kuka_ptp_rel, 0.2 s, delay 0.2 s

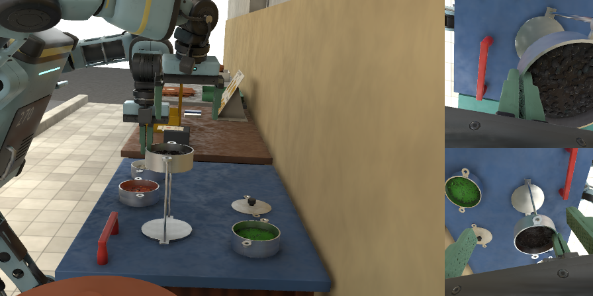R joints -24 139 54 91 132 -79 -62, 514 -236 360, -3 23 -97, -99 -15 0, 110. L joints 128 4 -100 97 102 -80 0, 411 -58 226, 0 0 -100, 100 0 0, 3. Torso joints 432. Base. Camera 527 -1202 540, 7 97 -25, 100 -5 6

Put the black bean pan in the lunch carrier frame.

L: PTP_REL {A1 -0.24, A2 -0.02, A3 -0.16, A4 0.09, A5 -0.28, A6 0.17, A7 0.13}
L: GRIP(0.0)
